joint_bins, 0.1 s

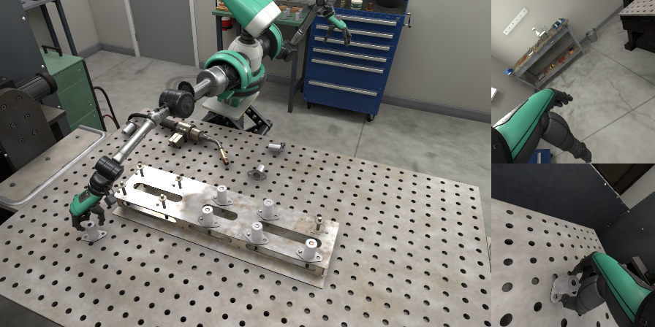R joints 50 104 -123 25 -38 50 -130, -88 -917 57, -4 3 -100, -66 -75 0, 25, tips 16 19 124, 15 74 125, 6 43 74, -10 40 66, -22 39 60. L joints 19 56 46 120 69 -115 4, 368 468 230, 0 0 -100, -100 0 0, 96, tips 15 12 123, 21 -106 124, 4 -106 125, -13 -107 122, -28 -104 102. Torso joints 214. Base. Camera 644 -1380 916, -30 70 -64, 92 39 0

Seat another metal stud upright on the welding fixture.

130 127 126 126 129 129 127 52 128 128 128 128 127 128 128 128 128 128 128 128 128 128 128 128 128 128 128 128 128 128 255 128 128 128 128 128 128 128 128 128 128 128 128 128 128 128 128 128 128 128
